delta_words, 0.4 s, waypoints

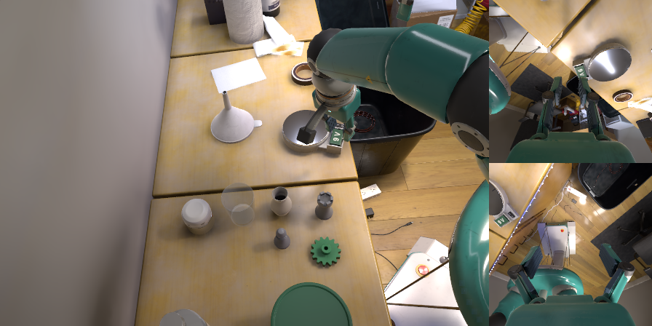R 308 511 732, 0 100 0, 69 0 72, 96. L 119 606 489, 16 97 16, -73 0 69, 30. Camera 735, -10 82 57, 99 13 0

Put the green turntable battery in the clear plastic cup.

R right 0 L down 46 away 34 tipaway 1 ccw 18 tipright 3
